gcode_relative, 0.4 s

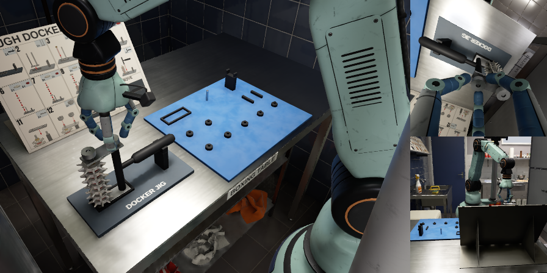R 429 165 181, 0 0 -100, 14 99 0, 32, tips 0 -24 146, 20 12 146, -21 12 146. Base. Camera -13 423 598, 47 -60 -65, -76 -64 4

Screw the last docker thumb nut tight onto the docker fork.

G91 G1 X0.0 Y0.0 Z0.0 A-0.2 B0.2 C51.4 S31.9
